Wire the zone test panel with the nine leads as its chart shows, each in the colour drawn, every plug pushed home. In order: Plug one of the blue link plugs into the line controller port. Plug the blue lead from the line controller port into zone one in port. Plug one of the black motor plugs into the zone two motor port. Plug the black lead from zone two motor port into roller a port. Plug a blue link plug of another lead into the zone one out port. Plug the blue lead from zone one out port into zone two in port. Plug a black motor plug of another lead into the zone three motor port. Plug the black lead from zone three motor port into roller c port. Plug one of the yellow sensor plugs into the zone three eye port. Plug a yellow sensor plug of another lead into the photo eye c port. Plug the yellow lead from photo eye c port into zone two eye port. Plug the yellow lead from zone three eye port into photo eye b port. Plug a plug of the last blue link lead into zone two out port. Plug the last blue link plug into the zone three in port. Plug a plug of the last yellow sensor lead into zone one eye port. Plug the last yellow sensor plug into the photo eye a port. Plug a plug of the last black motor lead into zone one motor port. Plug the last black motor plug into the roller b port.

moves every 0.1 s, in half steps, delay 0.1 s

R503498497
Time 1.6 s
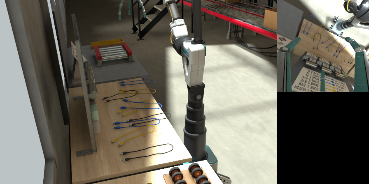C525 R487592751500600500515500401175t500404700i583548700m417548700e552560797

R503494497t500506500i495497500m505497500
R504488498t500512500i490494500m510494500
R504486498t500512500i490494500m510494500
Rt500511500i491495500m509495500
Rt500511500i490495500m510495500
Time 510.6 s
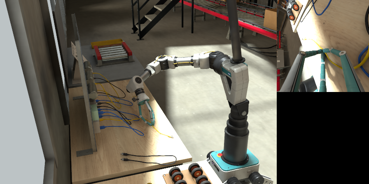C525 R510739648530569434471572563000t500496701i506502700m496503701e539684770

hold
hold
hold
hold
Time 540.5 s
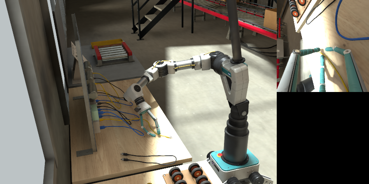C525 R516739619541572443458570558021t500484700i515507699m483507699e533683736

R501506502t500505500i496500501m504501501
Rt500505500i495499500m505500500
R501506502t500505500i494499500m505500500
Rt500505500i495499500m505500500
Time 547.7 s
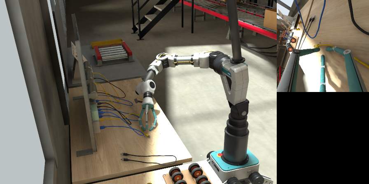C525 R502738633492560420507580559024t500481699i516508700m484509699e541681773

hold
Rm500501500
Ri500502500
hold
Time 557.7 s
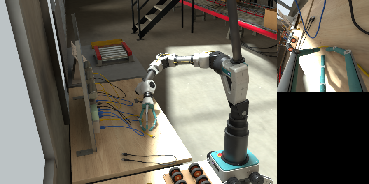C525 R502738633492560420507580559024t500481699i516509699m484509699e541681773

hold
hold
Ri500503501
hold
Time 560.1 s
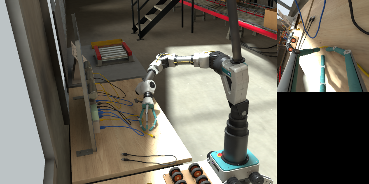C525 R502738633492560420507580559024t500481699i516509699m484509699e541681773

hold
Ri501503501
hold
hold
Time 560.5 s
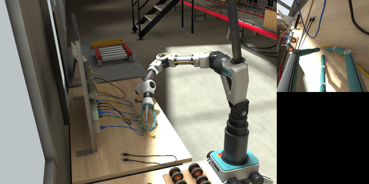C525 R502738633492560420507580559024t500481699i516509699m484509700e541681773

hold
hold
hold
hold
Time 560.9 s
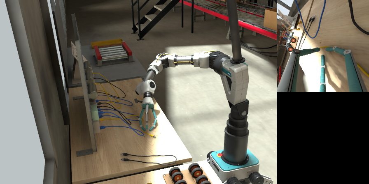C525 R502738633492560420507580559024t500481699i516509699m484509700e541681773

hold
hold
hold
hold
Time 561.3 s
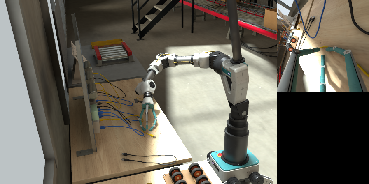C525 R502738633492560420507580559024t500481699i516509699m484509700e541681773

hold
hold
hold
hold
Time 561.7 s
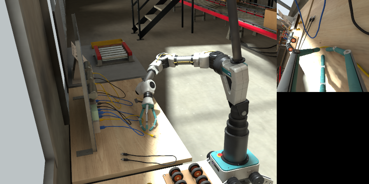C525 R502738633492560420507580559024t500481699i516509699m484509700e541681773

R504480494500498500500
R503464490503494501500
R500462485503482501500m500501500
R498472484505468502500i500498500m500499500
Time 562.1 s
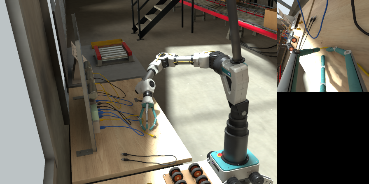C525 R503734632494560420504580560026t500481699i517512700m484511700e540680772

R497488482505458502500i499498499
R496492480505452502500i499498499
R499494477505452502500
R499494477504450500500
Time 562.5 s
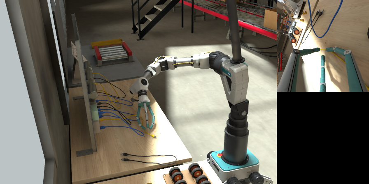C525 R503733629514563423488578562024t500481699i516510699m484510700e537685763

R498498475505452502500
R498498475505450502500
R499498472505452502500
R500496474505452502500
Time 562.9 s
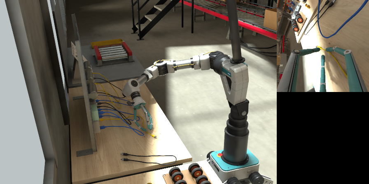C525 R504734626534565432470576558024t500481699i516510699m484510700e534686746

R501498476505460502500
R501496482505470502500
R503496490503482501500
hold
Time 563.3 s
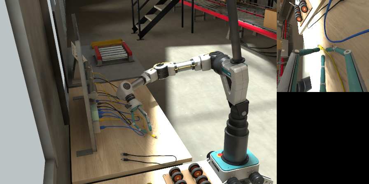C525 R504733623546567442459574552024t500481699i516510699m484510700e533685731

hold
hold
R504500498
hold
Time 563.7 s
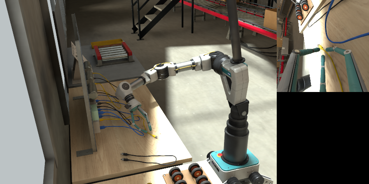C525 R504733623547567442458574552024t500481699i516510699m484510700e533685730

hold
hold
hold
hold
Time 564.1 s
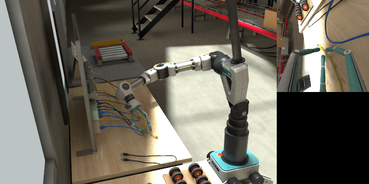C525 R504734623547567442458574552024t500481699i516510699m484510700e534685730

hold
hold
hold
hold
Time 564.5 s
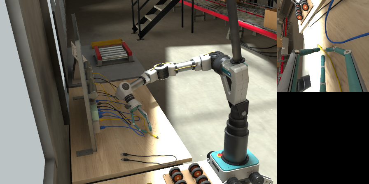C525 R504734623547567442458574552024t500481699i516510699m484510700e534685730

hold
hold
hold
hold
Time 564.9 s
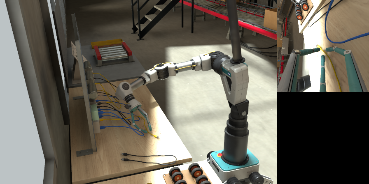C525 R504734623547567442458574552024t500481699i516510699m484510700e534685730

hold
hold
hold
hold
